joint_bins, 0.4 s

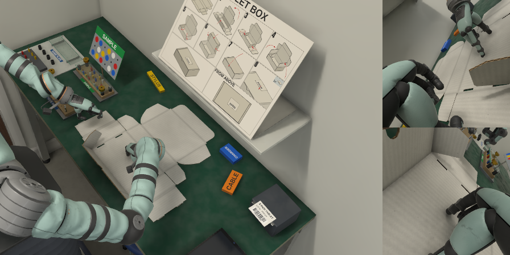R joints 41 24 -48 77 89 -69 -28, 449 -22 12, 0 1 -100, 8 100 1, 54, tips 11 -8 104, 13 81 106, 5 36 57. L joints 39 71 -72 116 14 -18 59, 414 184 75, 23 -20 -95, -65 69 -30, 29, tips 13 -11 91, 13 -68 91, 5 -36 62. Torso joints 298. Base. Camera 11 -763 1216, 45 47 -76, 77 -63 6

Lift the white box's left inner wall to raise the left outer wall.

128 128 128 128 128 128 128 125 128 126 128 128 129 127 128 128 128 95 125 159 129 115 93 162 90 128 128 128 128 128 128 128 128 128 128 128 128 128
